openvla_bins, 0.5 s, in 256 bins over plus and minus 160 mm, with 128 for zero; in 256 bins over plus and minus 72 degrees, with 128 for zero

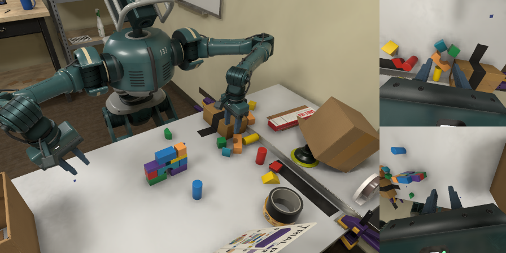R -293 102 679, 24 61 76, -71 64 -29, 28. L 161 -2 983, 2 78 63, -48 -55 69, 50. Base. Camera 744, 0 -78 -63

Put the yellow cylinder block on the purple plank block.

128 128 128 128 128 128 65 195 128 173 128 130 130 116 128 128 128
